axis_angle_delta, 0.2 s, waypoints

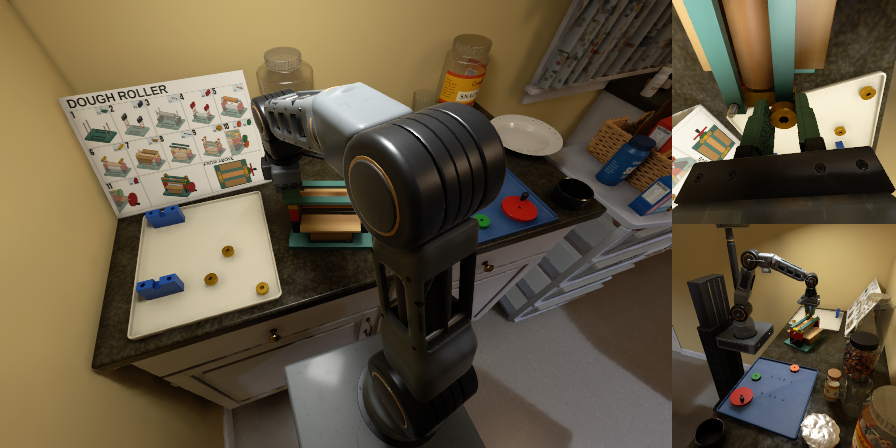R 474 90 147, 0 0 -100, -99 16 0, 25. Base. Camera 12 142 602, 59 -20 -78, -32 -95 0

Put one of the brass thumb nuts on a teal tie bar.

position: -0.1 -0.1 -0.1; rotation: 0.01 0.00 -1.00 27.2; gripper: 0.0
base: 0.0 0.0 0.0
